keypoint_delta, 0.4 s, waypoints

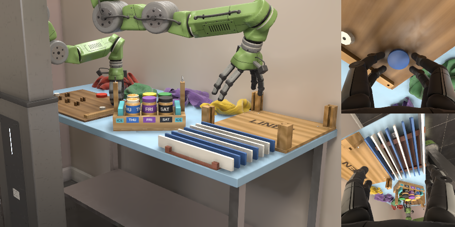R 210 310 1347, -16 94 31, -89 0 -46, 126, tips 18 -74 147, 18 74 147, -18 74 147, -18 -74 147. L -248 494 2000, 0 100 0, 2 0 100, 57, tips 18 36 147, 18 -37 147, -18 -36 147, -18 36 147. Base. Camera 532, 0 27 96, 100 0 0

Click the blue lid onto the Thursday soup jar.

R500500500i500500500m500500500r500500500 L500513500501499496501499505t500500500i500499500m500500500r500500500 B500500500
